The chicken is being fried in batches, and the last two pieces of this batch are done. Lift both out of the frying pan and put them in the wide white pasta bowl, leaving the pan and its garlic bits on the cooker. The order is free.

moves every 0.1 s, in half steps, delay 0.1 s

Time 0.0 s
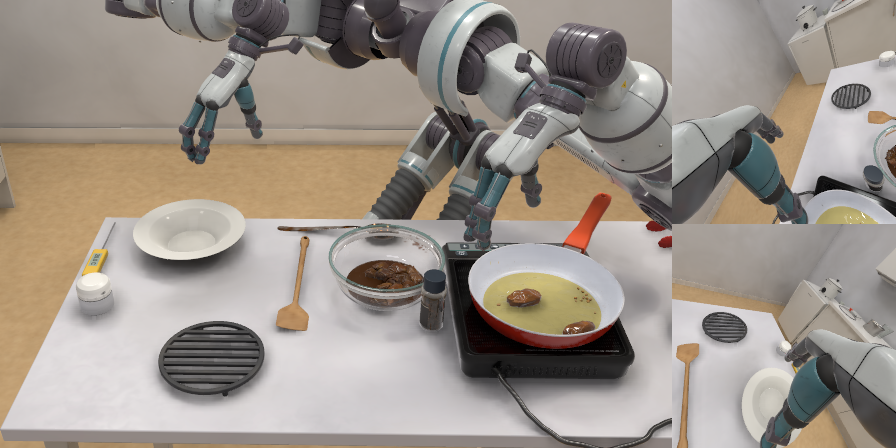C533 R450672591500600500428500430119t521486652i530630654m506630655e387628692 L564655496500600500572500569119t521514652i530370654m506370654e653679554

hold
Le508494505
L500500500e514484507
Le517478509
Le519480511
Le515478509
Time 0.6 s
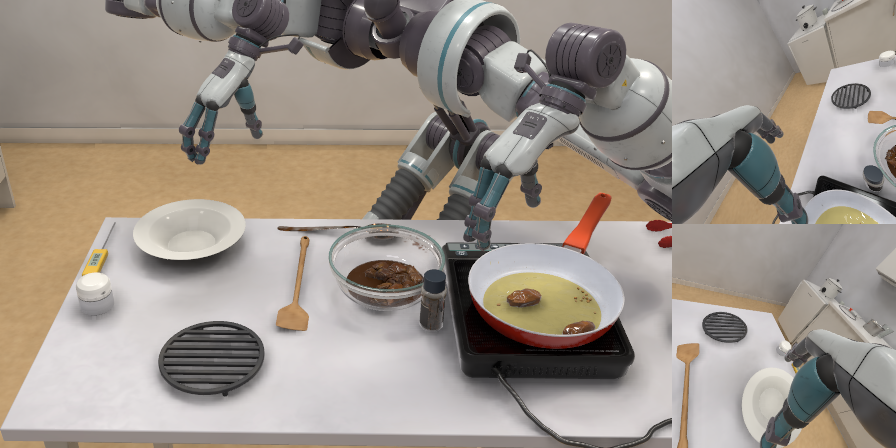C533 R450672591500600500428500430119t521486652i530630654m506630655e387628692 L564655496500600500572500569119t521514652i530370654m506370654e656677555

Le515478509
Le517480511
Le513480509
Le513482509
Le513482509
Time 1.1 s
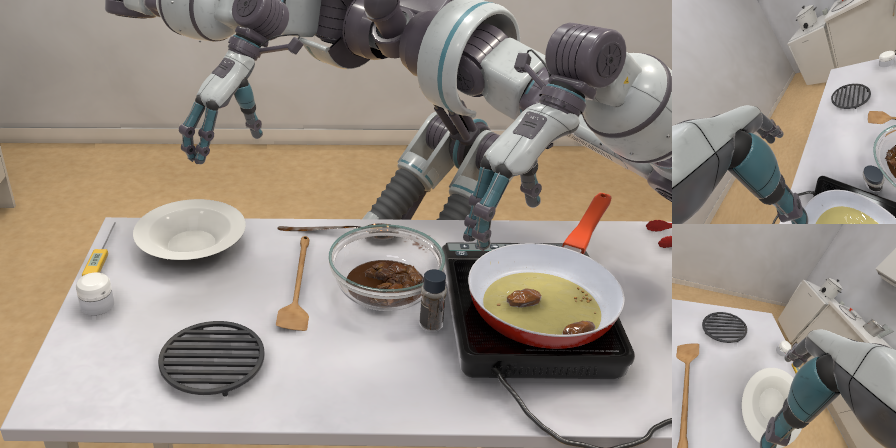C533 R450672591500600500428500430119t521486652i530630654m506630655e387628692 L564655496500600500572500569119t521514652i530370654m506370654e660671557

L498500500
Le510482507
Le510480507
Le511480509
L500500500e511484509
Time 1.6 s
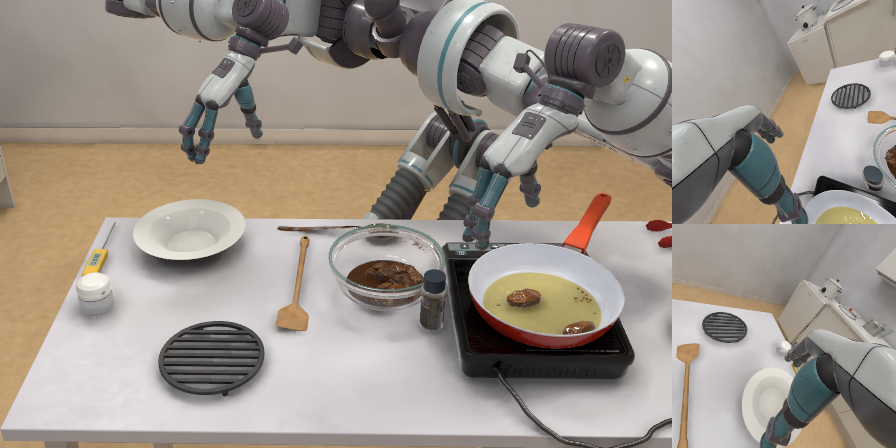C533 R450672591500600500428500430119t521486652i530630654m506630655e387628692 L564655496500600500572500569119t521514652i530370654m506370654e662667559

Le511482509
hold
Le508484507
hold
Le508482507
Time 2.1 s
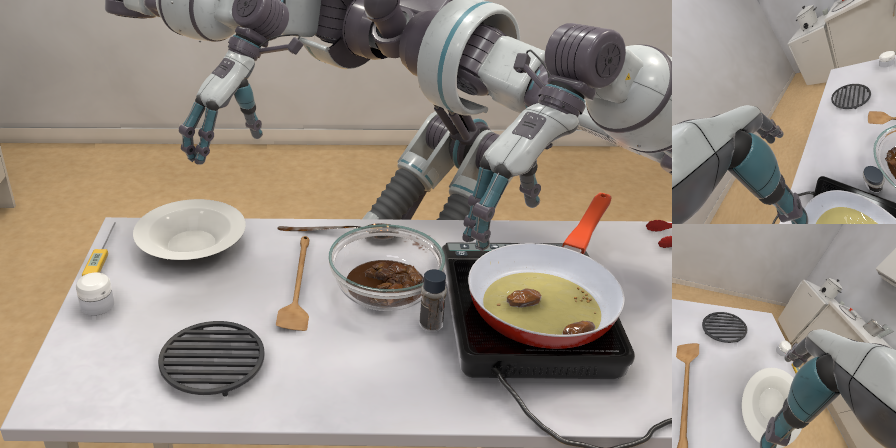C533 R450672591500600500428500430119t521486652i530630654m506630655e387628692 L564655496500600500572500569119t521514652i530370654m506370654e665663561

Le508482507
L500502500e508482507
Le509484509
hold
Le508484507
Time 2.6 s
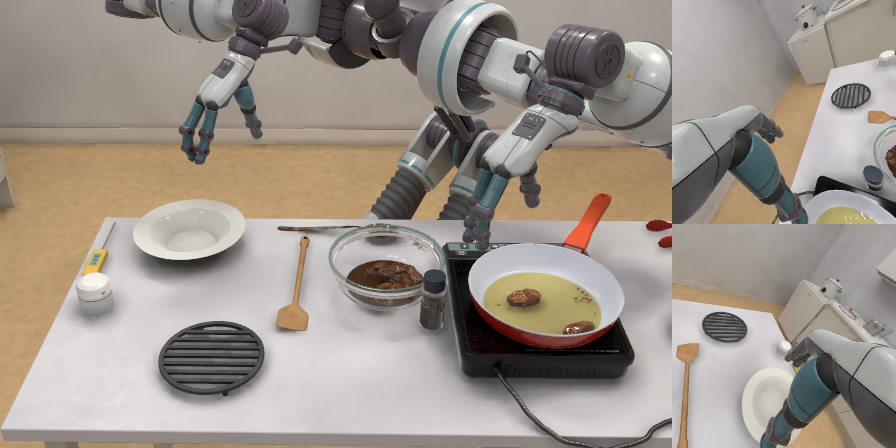C533 R450673591500600500428500430119t521486652i530630654m506630655e387628692 L564655496500600500572500569119t521514652i530370654m506370654e667659563

L500500500
Le508484507
Le510480507
hold
Re502502500 L500502502e506486506
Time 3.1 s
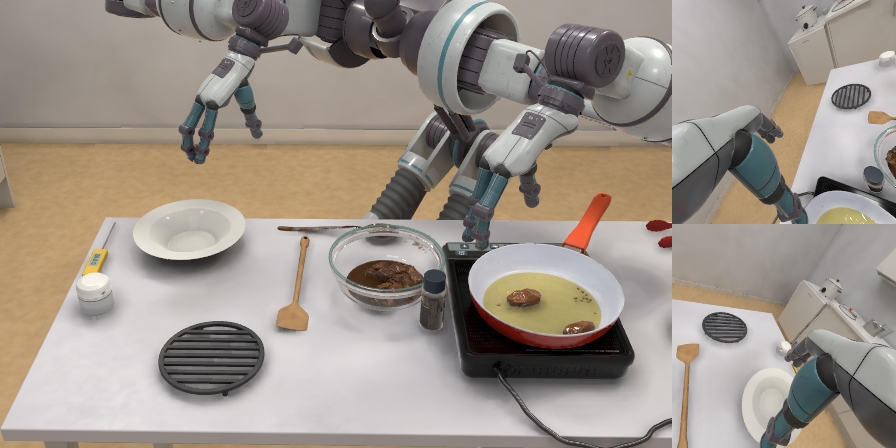C533 R450672591500600500428500430119t521486652i530630654m506630655e387628692 L564655496500600499572500569119t521514652i530370654m506370654e669655565

Re502498500 Le507482509
hold
hold
hold
hold
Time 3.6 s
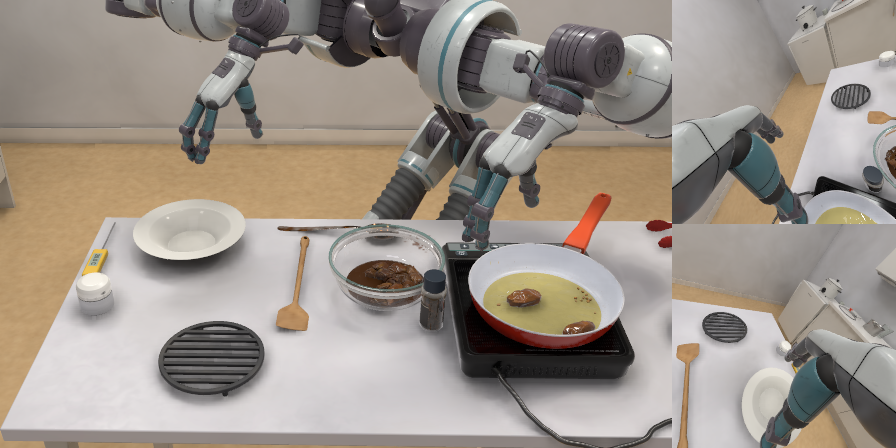C533 R450672591500600500428500430119t521486652i530630654m506630655e387628692 L564655496500600499572500569119t521514652i530370654m506370654e670652566

hold
hold
hold
L500502500
hold
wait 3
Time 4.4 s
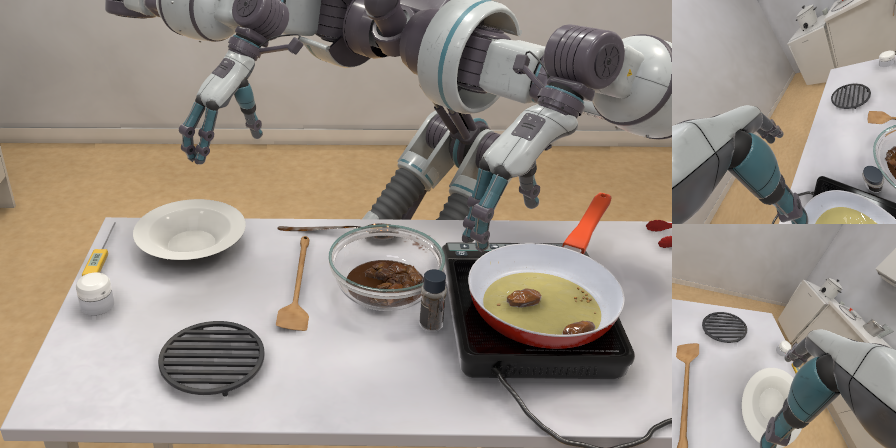C533 R450672591500600500428500430119t521486652i530630654m506630655e387628692 L564655496500600499572500569119t521514652i530370654m506370654e670652566

R485498517 L507516511502492500500t500497501i500503501m500503500
R467496534 L516532521502482500500t500494501i500507501m500507500
R446494558 L522544530500474500500t500491501i500510501m500510500
R432492573 L524546534498468500500t500490500i500510500m500511500
R424490581 L524550534500464500500t500489500i500509500m500511500
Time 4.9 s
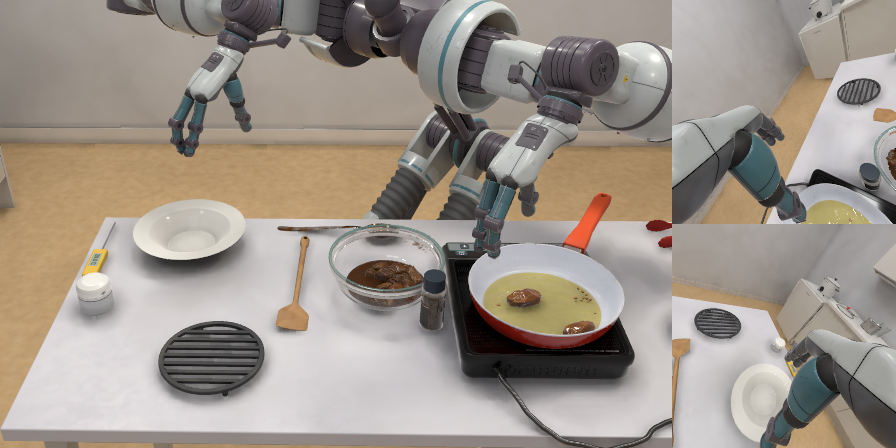C533 R442672599500600500428500430119t521486652i530630654m506630655e385629702 L568662500500600500562500578106t522506653i530380655m506378654e673654571

R422490580e498512632 L522548530500462500500t500489500i500510500m500511500
R420490582e506512637 L522544526500462500500t500489500i500510500m500511500e522502534
R422490582e512516635 L522542528500462500500t500489500i500510500m500511500e518496533
R424490579e519516626 L520542528500464500500t500489500i500510500m500511500
R430494573 L518542527500464498500t500489500i500511500m500511500
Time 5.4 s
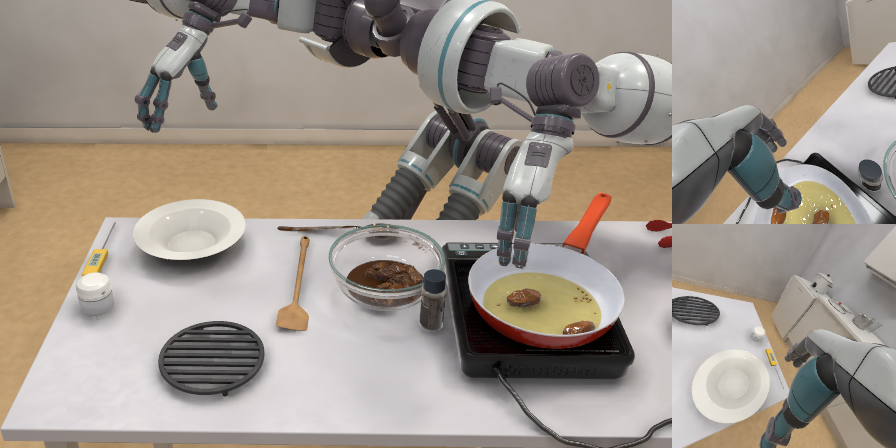C533 R422669620500600500429500430119t521486652i530630654m506630655e385634736 L573674508499600500533500595072t522488653i530396655m506396654e680656581

R446496556 L520542526500464498500t500491500i500504500m500505500
R463498537 L520544526502462498500t500498500i500504500m500505500
R481496519 L522546526504462498500t500498500i500503500
L522546526508464499500m500501500
L524550530510464499500t500490499i500508499m500503499
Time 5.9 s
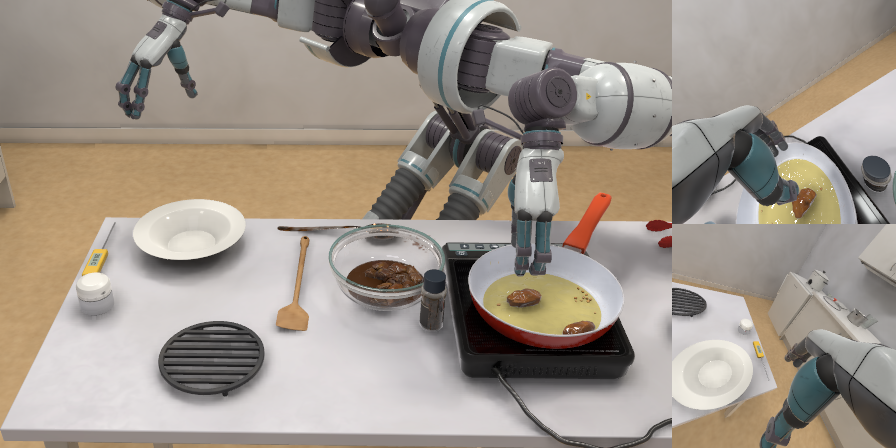C533 R411668631500600500428500430119t521486652i530630654m506630655e390637756 L579685515499600502500498600054t522480653i530405655m506406654e682656586

L526552530510464499500t500499500i500501500m500501500e502490506
L522546526510472497500i500499500m500500501
R500500500 L517534519510482497500m500499500
L509518511506490498500m500499500
hold
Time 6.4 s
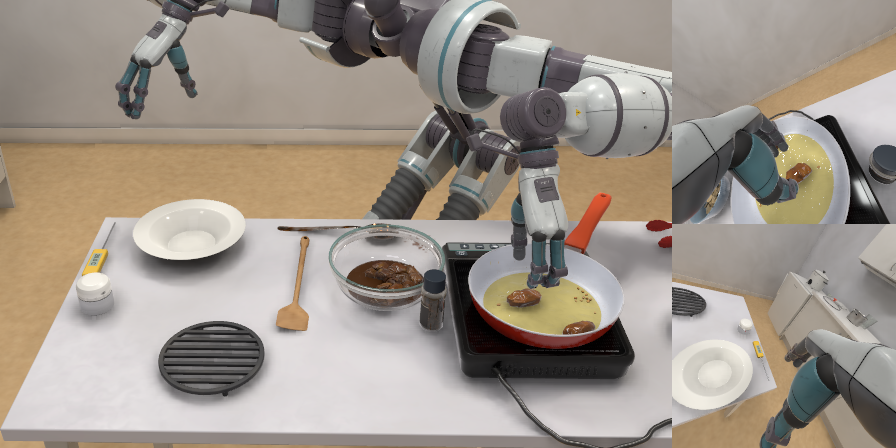C533 R411668631500600500428500430119t521486652i530630654m506630655e390637756 L584696521499599510476490597051t521478653i530406655m506406654e683655587

hold
hold
L498514504494506500500
L496530506488512499500
L495544510486514499500
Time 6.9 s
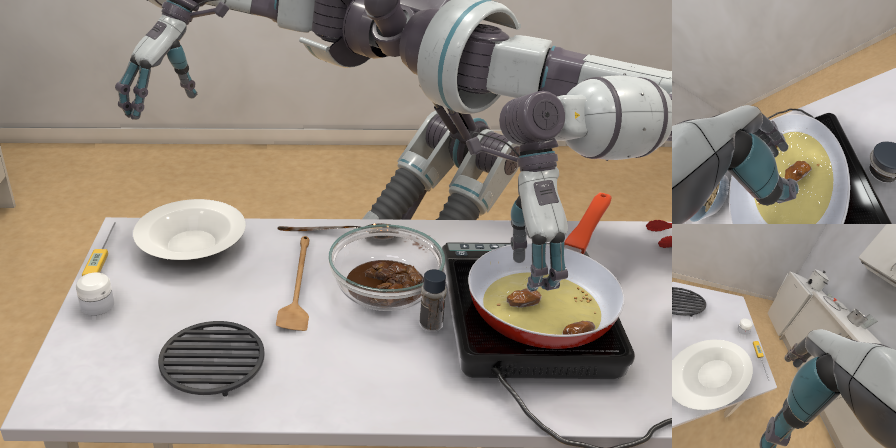C533 R411668631500600500428500430119t521486652i530630654m506630655e390637756 L584698522499600508477492597052t521478653i530406655m506406654e684655588

L497548508488512499500e514512529
L498548504492508501500e508522523
L500544500496502502500e505520512
L500536500
L500526500
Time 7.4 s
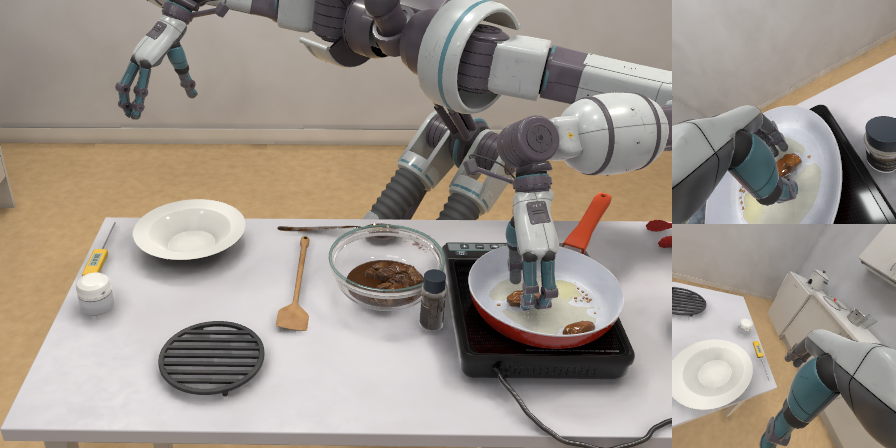C533 R411668631500600500428500430119t521486652i530630654m506630655e390638756 L583709523500600501484499599052t521478653i530406655m506406654e686658594

L500520500
L500518502
Lt500498500i500502500m500502500
L500516500t500495500i500506500m500505500
Lt500492500i500510500m500509500
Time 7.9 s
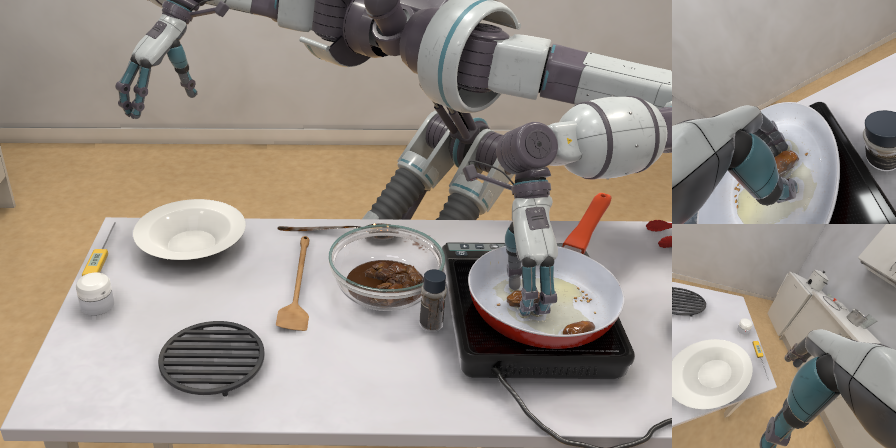C533 R411668631500600500428500430119t521486652i530630654m506630655e390637756 L583712523500600500484500599051t521477653i529406655m506407654e686659594

Lt500488500i500512500m500510500
Lt500488500i500513500m500511500
Lt501488500i500513500m500507500
Lt501488500i500507500m500505500
Lt500495499i500507499m500504500
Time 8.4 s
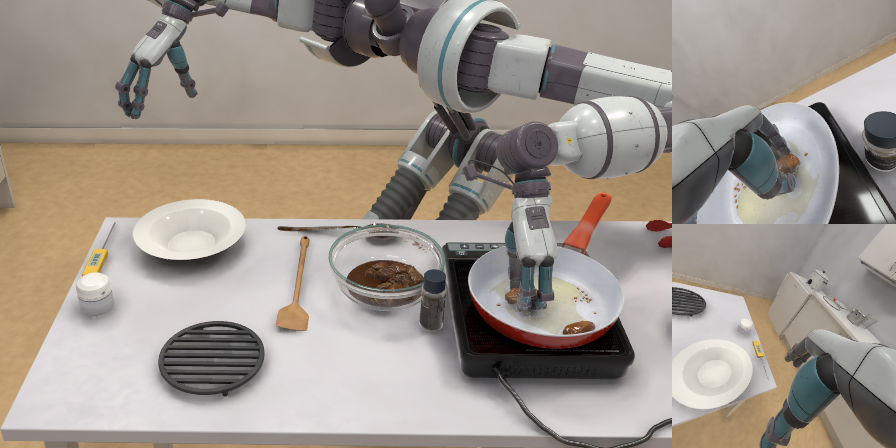C533 R411668631500600500428500430119t521486652i530630654m506630655e390637756 L583712523499600500484500599028t521467654i529418656m506420655e686659594

Lt500493499
Li500506498m500502499
Lt501491498i500508498m500502499
Lt501488497i500508498m500503498
hold
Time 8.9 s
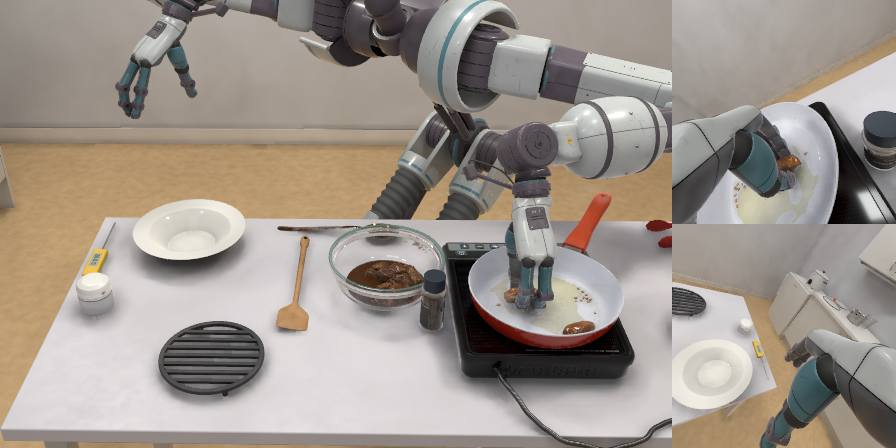C533 R411668631500600500428500430119t521486652i530630654m506630655e390637756 L583712523499600501484499599022t521465653i530424654m506422655e686659594

hold
hold
hold
hold
hold
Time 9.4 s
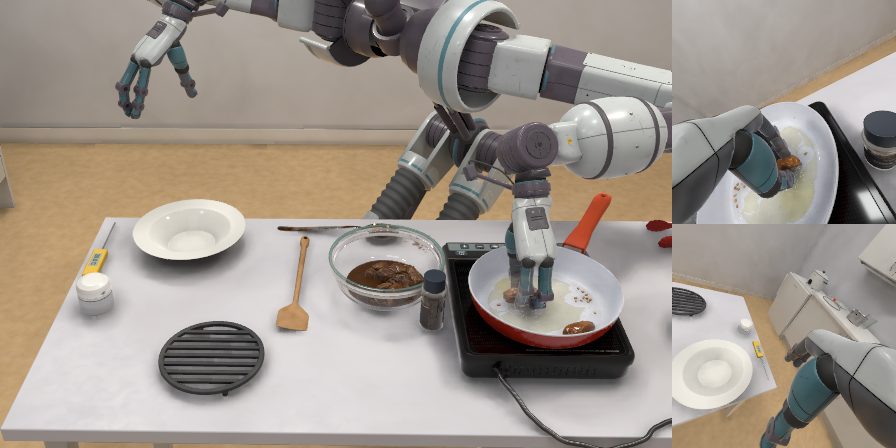C533 R411668631500600500428500430119t521486652i530630654m506630655e390637756 L583712523499600501484499599019t521464653i530425654m506423654e686659594

hold
hold
hold
hold
L502508494512500499500
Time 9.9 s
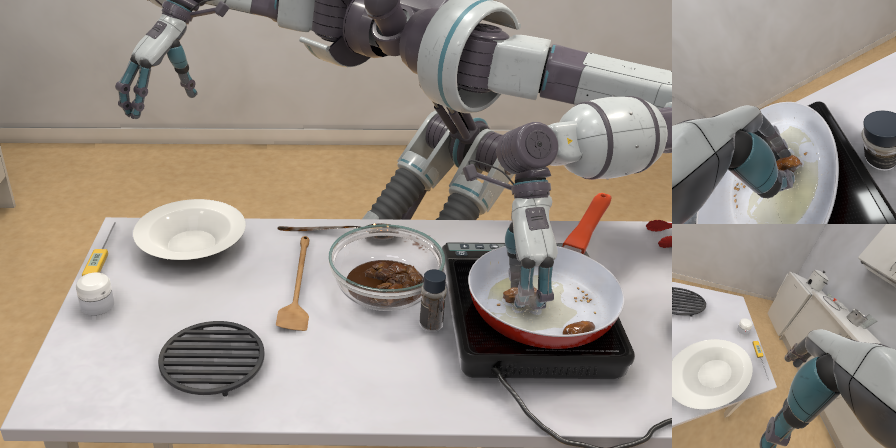C533 R411668631500600500428500430119t521486652i530630654m506630655e390637756 L583712523499600501484499599019t521463653i530425654m506423654e686659594

L503498492524500500500
L502480494520500499500
L502460498
L500436502e497496490
L498426502e495494486
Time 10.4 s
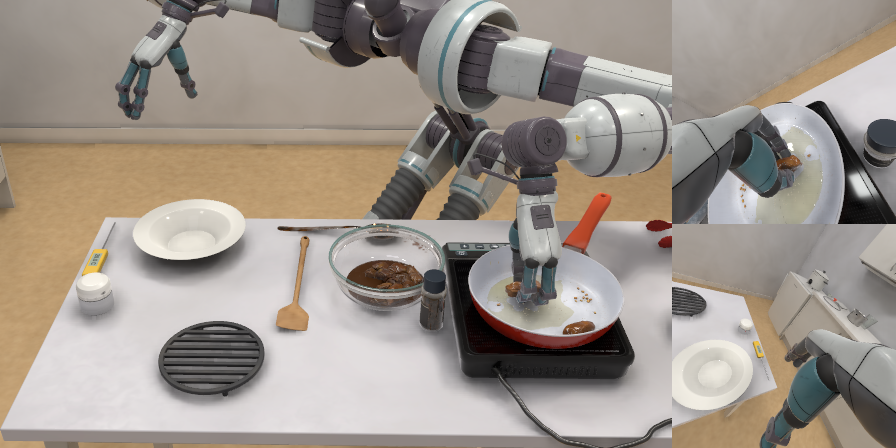C533 R412668631500600500428500430119t521486652i530630654m506630655e390637756 L584707523499599512484488598018t521462653i530425654m506423654e685659591

L498436500
L500454498
L500476498500500500500
L500490500
hold
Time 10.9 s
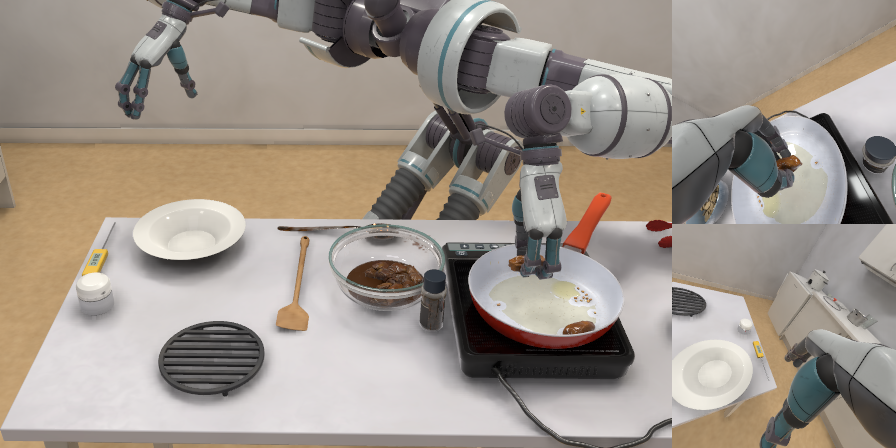C533 R411668631500600500428500430119t521486652i530630654m506630655e390637756 L583694523499599511484489598018t521462653i530425654m506423654e684659589

hold
hold
hold
hold
hold
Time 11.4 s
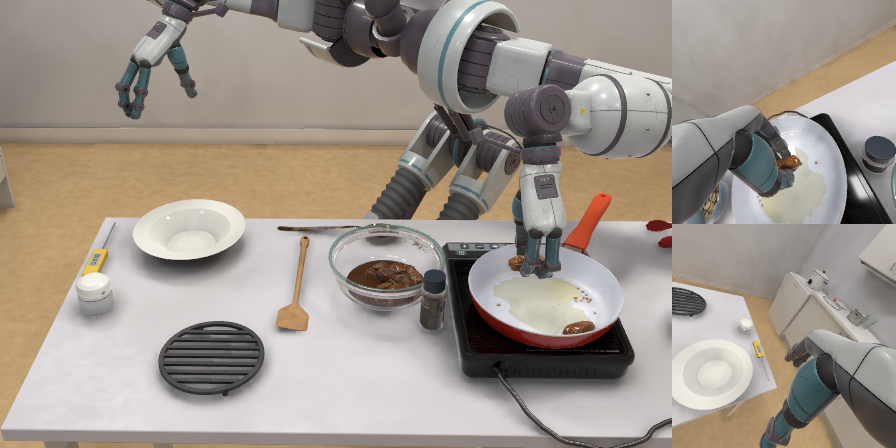C533 R411668631500600500428500430119t521486652i530630654m506630655e390637756 L583694523499599512484488598018t521462653i530425654m506423654e683659588

hold
L482492499500504500500
L458482499498508500500
L428474497498512500500
L408474497500516500500
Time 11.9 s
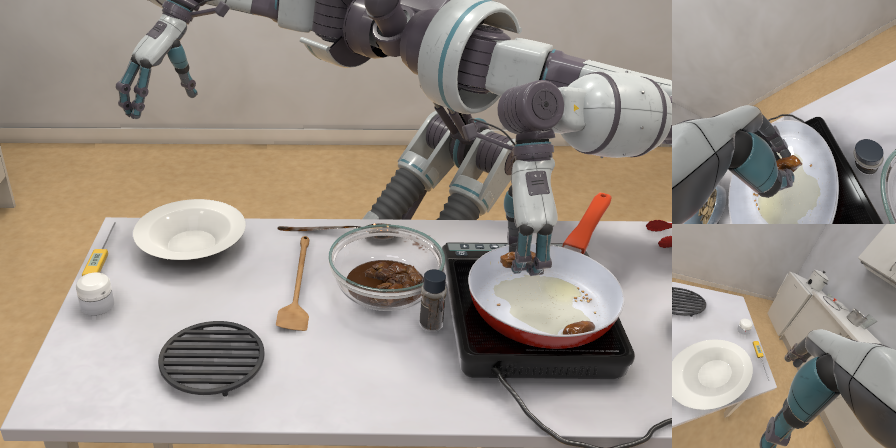C533 R412668631500600500428500430119t521486652i530630654m506630655e390637756 L579693523499599511487489598018t521462653i530425654m506423654e682658585

L394478496500520500500
L388486498498522502500
L386494498498524502500
L386496498498526502500
L388498498498528502500
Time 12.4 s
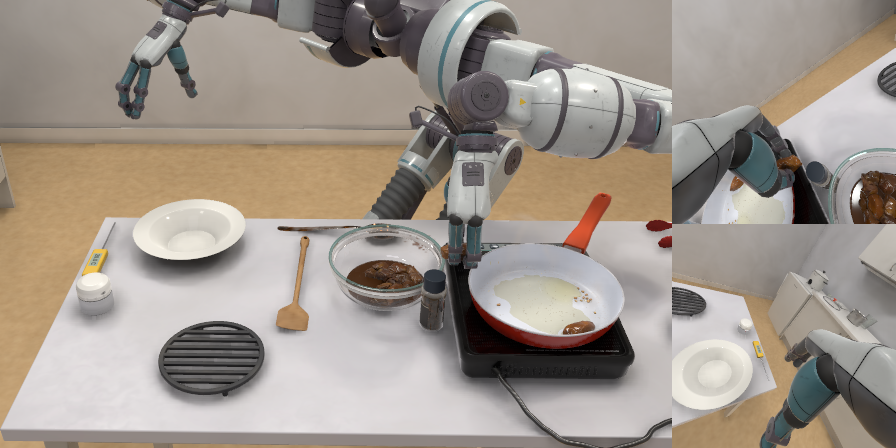C533 R412668631500600500428500430119t521486652i530630654m506630655e390637755 L550688522501599510506490599018t521462653i530425654m506423654e666652561

L388498500498528504500
L387498506500530504500
L389500514500532504500
L390502522498532504500e424482444
L391502530498532504500e422486448
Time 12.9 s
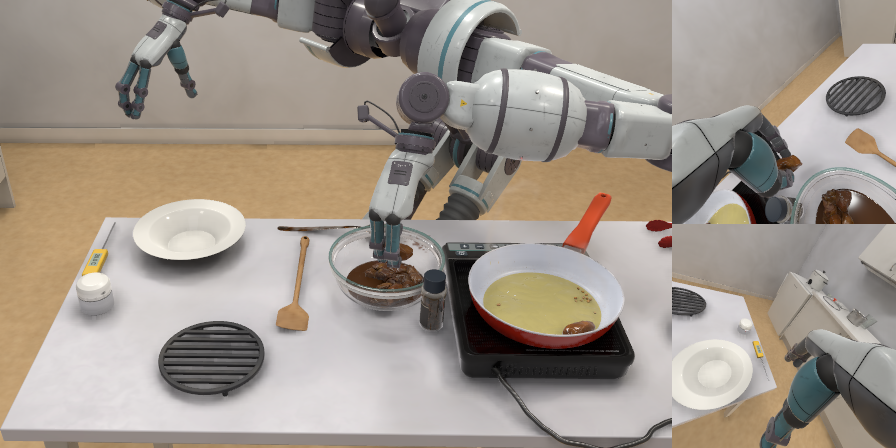C533 R411668631500600500428500430119t521486652i530630654m506630655e390637755 L524688523503600509530491595018t521462653i530425654m506423654e646645543

L393504538498534504500e421488452
L396504545498534504500e421486456
L402506553498534504500e423488462
L405508561498534504500e420492468
L409508567498534504500e422494468
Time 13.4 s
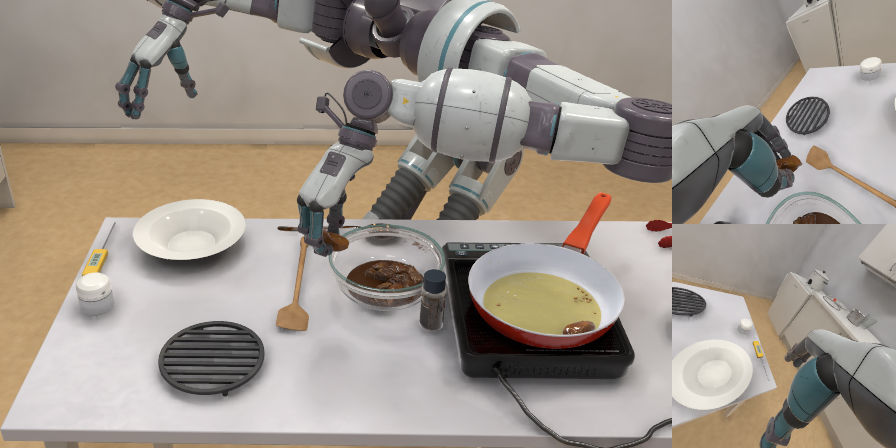C533 R411668631500600500428500430119t521486652i530630654m506630655e390638755 L495689534503600506559493581018t521462653i530425654m506423654e624641531

L411508570500534504500e420496472
L412510572500532504500e414492476
L412508572500532504500e413492478
L414510572498532504500e409496481
L414512572498530504500e403500485
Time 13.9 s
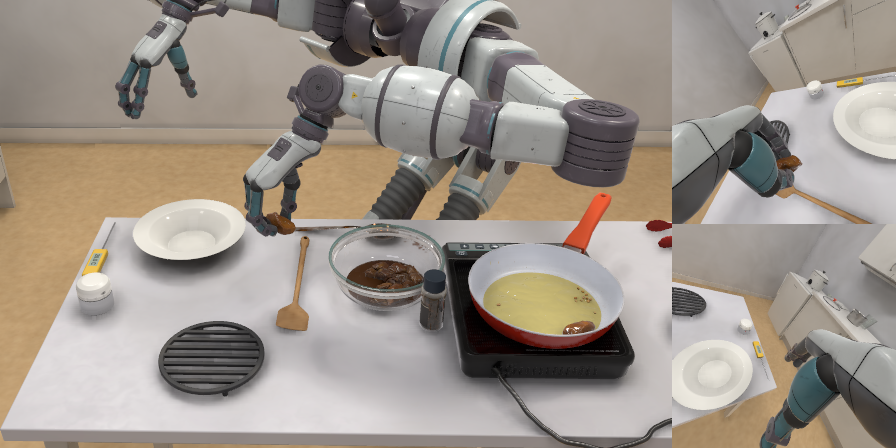C533 R412668631500600500428500430119t521486652i530630654m506630655e390637756 L472691552503600503580496560018t521462653i530425654m506423654e601639524

L412508572500528504500e401500489
L414510572500528502500e398502493
L415512570500528502500e400500497
L415520570500528502500e400504501
L417532568500526504500e403512505
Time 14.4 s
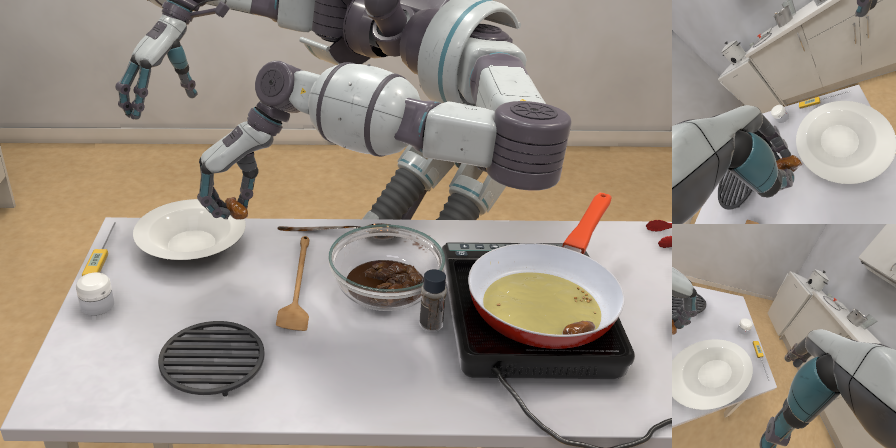C533 R412668631500600500428500430119t521486652i530630654m506630655e390637755 L449694571502600501592497539018t521462653i530425654m506423654e575638521

L423544565500526504500e411522508
L432556557500524504500e421512510
L444564546500520502500e433502511
L460556531500514502500e453502509
L475542518500508502500e469516506
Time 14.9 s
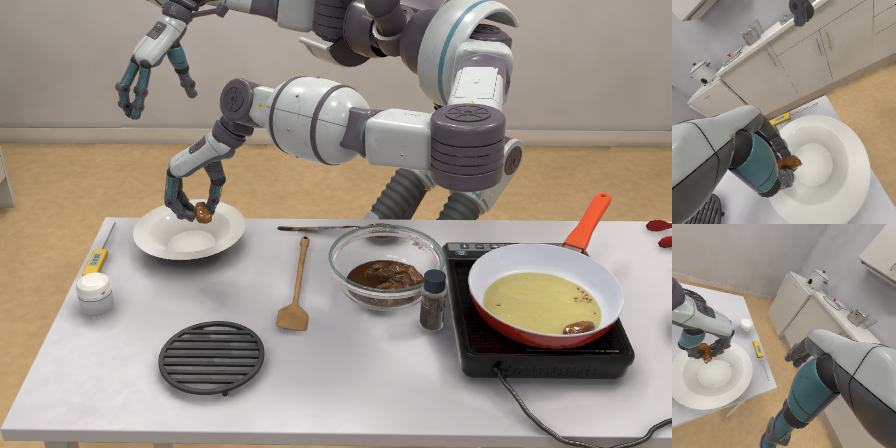C533 R411668631500600500428500430119t521486652i530630654m506630655e390637755 L433705584502600500598498520018t521462653i530425654m506423654e552640523

L489522507e492514499
hold
L500498500500500502500
hold
L500504500
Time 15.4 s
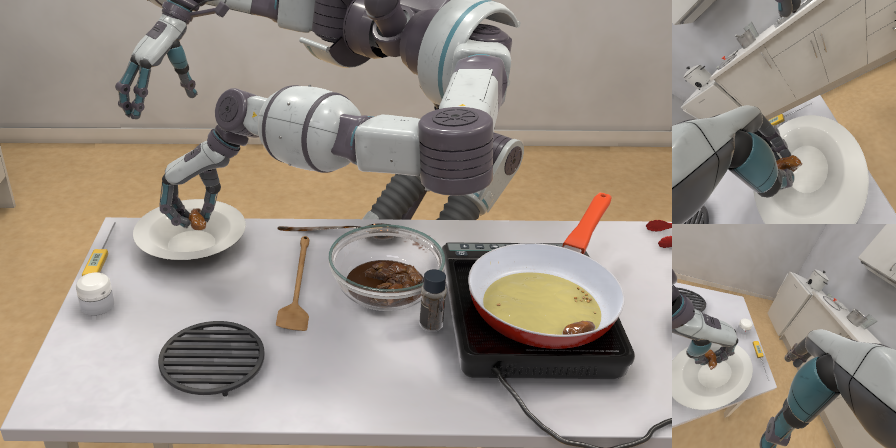C533 R411668631500600500428500430119t521486652i530630654m506630655e390638756 L429711587501600500599499517018t521462653i530425654m506423654e548642524

L500518498
L498534496500500502500
L496548496
L498552496e498536500
L498544498
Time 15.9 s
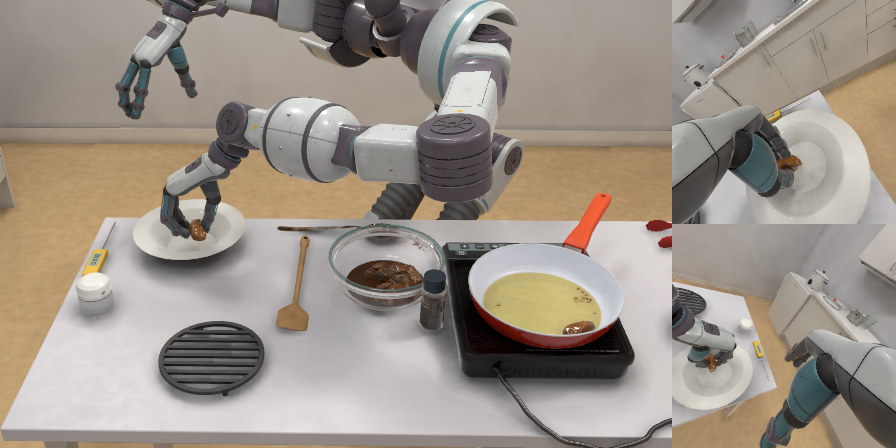C533 R411668631500600500428500430119t521486652i530630654m506630655e390638756 L429719586500600500599500517018t521462653i530425654m506423654e548645524

L500534500
L500524500
L500520500
L500512500t501496499i500501499m500499500
Lt500504500i500493500m500494500
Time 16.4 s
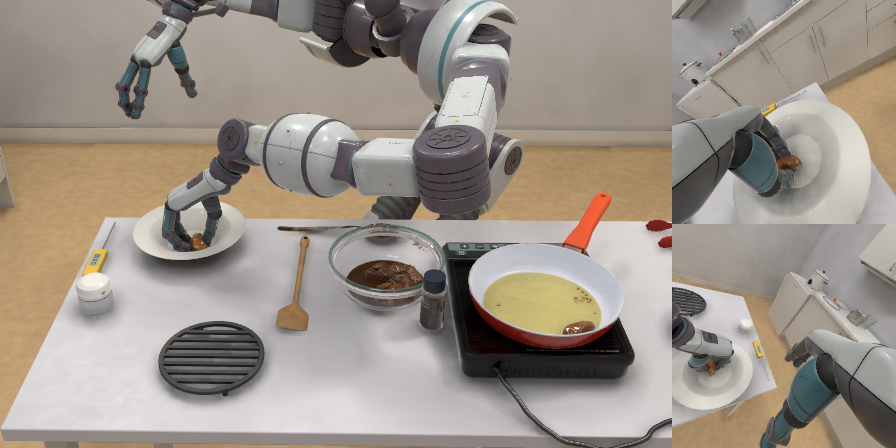C533 R411668631500600500428500430119t521486652i530630654m506630655e390638756 L429726586500600500599500517018t521462653i530425654m506423654e547651524

Lt500509500i500488500m500490500
Lt500509500i500489500m500491500
Lm500495501
Li500498501
hold
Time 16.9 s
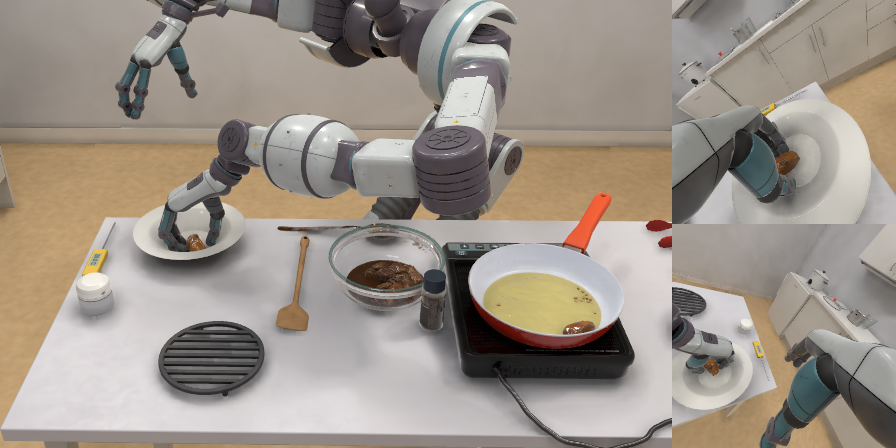C533 R411668631500600500428500430119t521486652i530630654m506630655e390638756 L429726586500600500599500517039t521471653i530412654m506412654e547651524

hold
hold
L500484500
L500464498
L500438498500498500500e506468498
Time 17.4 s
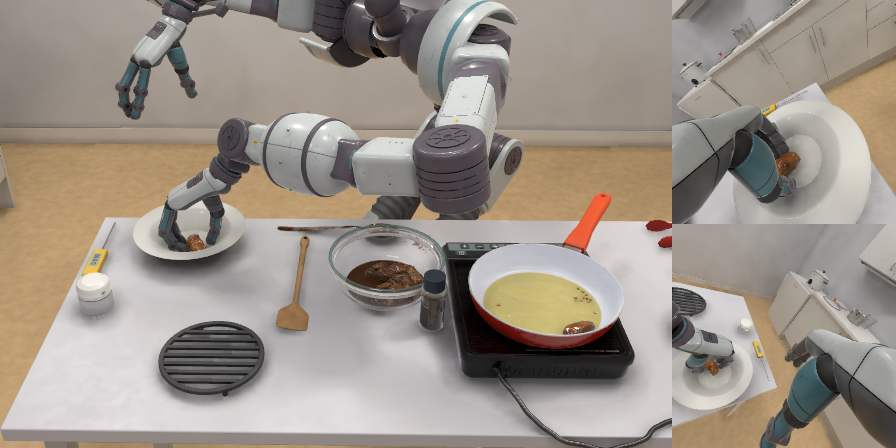C533 R411668631500600500428500430119t521486652i530630654m506630655e390638756 L428724586500600500599501517040t521472653i530412655m506412655e547650524

L502420498500494500500e508460499
L508402495500486500500e512448499
L521394488498478500500t500501501i500499500m500499500e518440499
L542404473496472500500t500505501i500495500m500495500e536446497
L563422459496468502500t500507500i500493499m500493499e559456494
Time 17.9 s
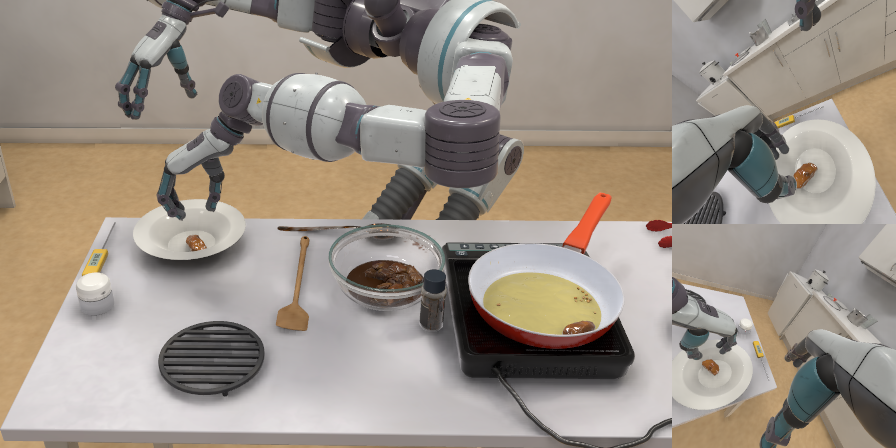C533 R411668631500600500428500430119t521486652i530630654m506630655e390637756 L431702584499600499596501528041t521473653i530412655m506411655e550639524

L580448446496468502500m500494500e579466492
L591470438496468500500i500497500m500497500e591482491
L595488435496468500500e595496493
L595492435496468500500e596500497
L597498435496468500500e596504501
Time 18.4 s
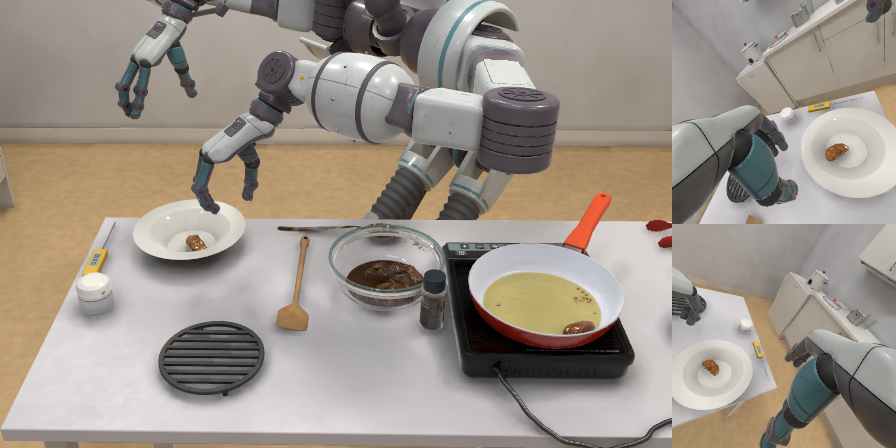C533 R411668631500600500428500430119t521486652i530630654m506630655e390637756 L453691570497600495584505553054t521479653i530405655m506405655e571632522

L597494435496468500500e598504505
L597494435496468500500e598506509
L597496435496466500500e595508513
L597496435496464500500e591510517
L597496435496464498500e589514519
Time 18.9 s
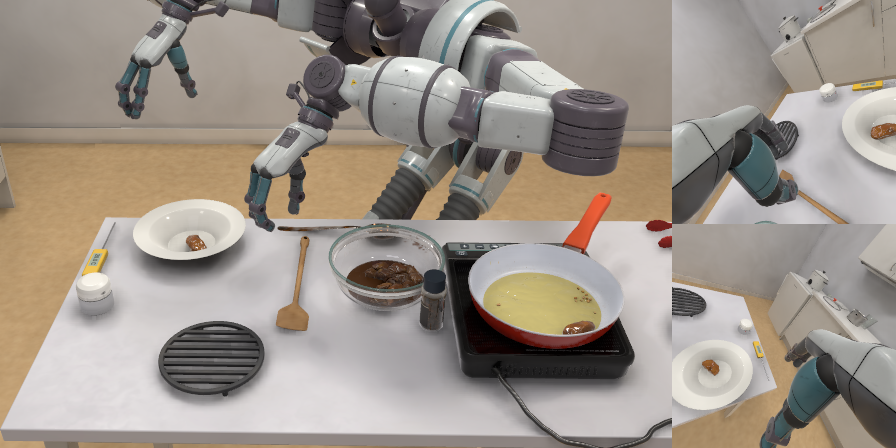C533 R411668631500600500428500430119t521486652i530630654m506630655e390637756 L475690555498600492568507573054t521479653i530405655m506405655e597634523

L595494435498464496500e589512521
L595496435500464494500e582510524
L597496437500464494500e580516526
L599498439500464496500
L603498441498464496500
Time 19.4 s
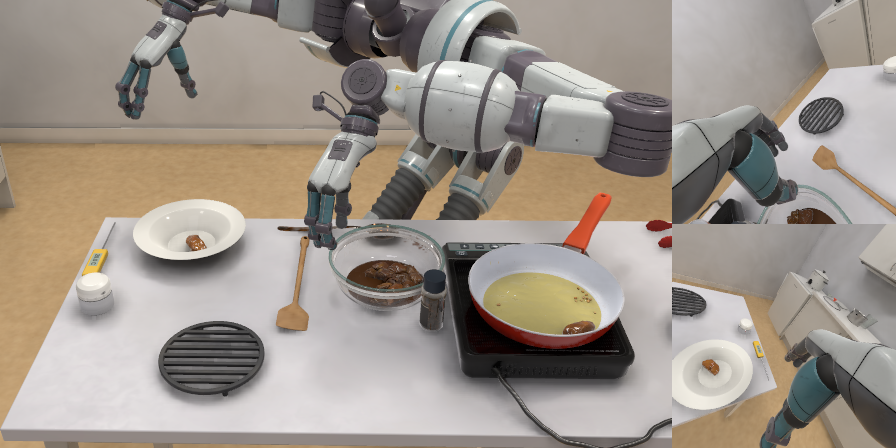C533 R411668631500600500428500430119t521486652i530630654m506630655e390638756 L502688537502600492539506592054t521479653i530405655m506405655e620638529

L604500446498464496500
L604500449500464496500
L606500452500464496500
L608500456500464496500
L609502460498464496500
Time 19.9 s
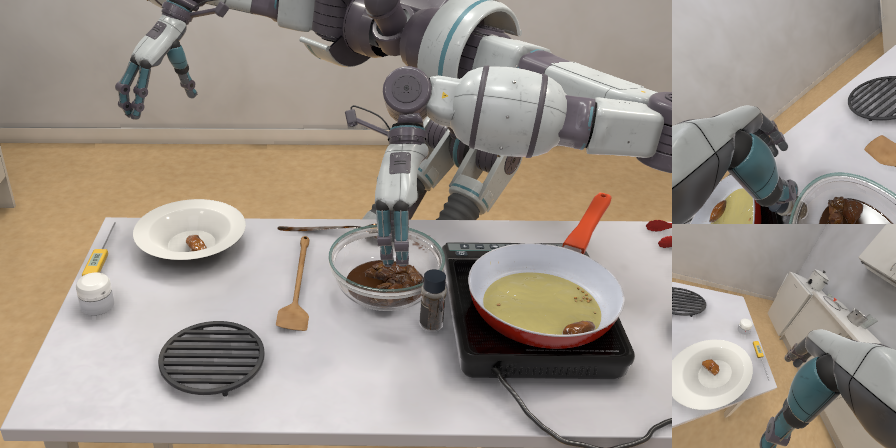C533 R411668631500600500428500430119t521486652i530630654m506630655e390637756 L529688524506600494509506599054t521479653i530405655m506405655e641643540

L611502464498466498500
L613504466496468500500
L614504470494468500500
L614506472494468500500
L612504474492470499500
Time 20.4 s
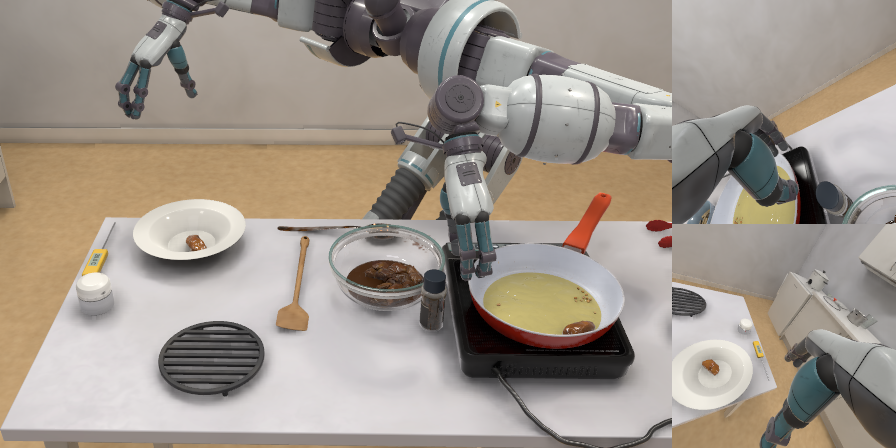C533 R411668631500600500428500430119t521486652i530630654m506630655e390637756 L558688516508599493480508598054t521479653i530405655m506405655e660651555

L612506476492472499500e565526577
L612510476490474499500e564520583
L612514476488476501500e558520588
L606524478486478501500e552526588
L594532481488480499500e541518575
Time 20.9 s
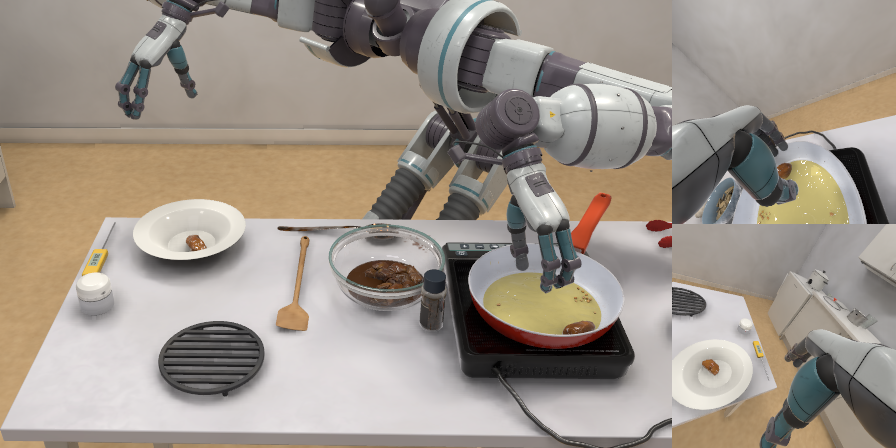C533 R411668631500600500428500430119t521486652i530630654m506630655e390637756 L584690510508599488460514590054t521479653i530405655m506405655e676659576

L571534485492484499500e528514556
L547524489496490500500e517506537
L522514496
L508506499
hold
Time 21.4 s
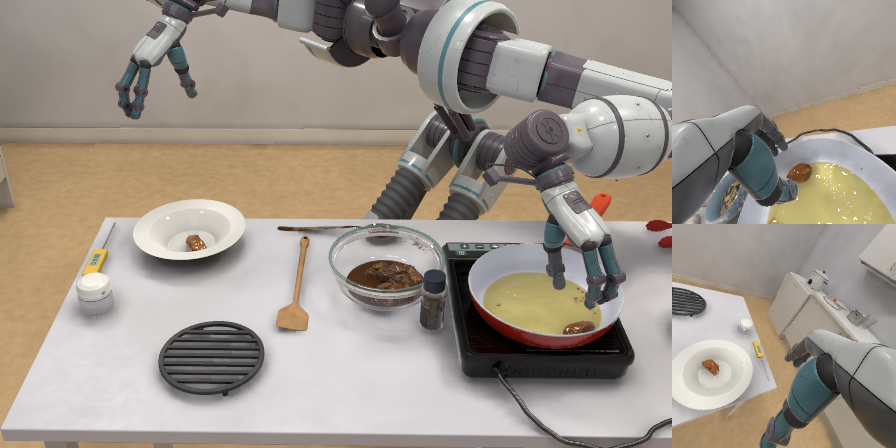C533 R411668631500600500428500430119t521486652i530630654m506630655e390638756 L600697506510598484449519584054t521479653i530405655m506405655e684662589

hold
hold
hold
hold
L498500500
